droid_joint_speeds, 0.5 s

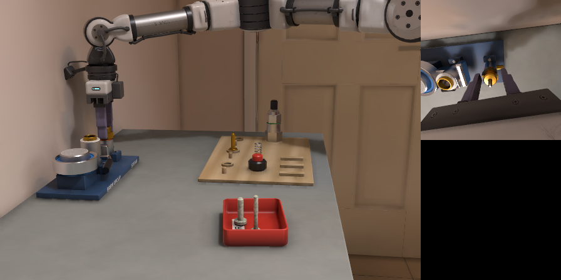R joints 32 92 -99 59 -83 82 -161, 901 -34 84, 1 1 -100, 12 -99 -1, 44. Torso joints 659. Base. Camera 474 1038 360, 16 -95 -26, -99 -16 -2

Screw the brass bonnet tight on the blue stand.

[0.00, 0.00, 0.00, 0.00, 0.00, 0.00, 0.06, 1.00, 0.000, 0.000, 0.000, 0.000]
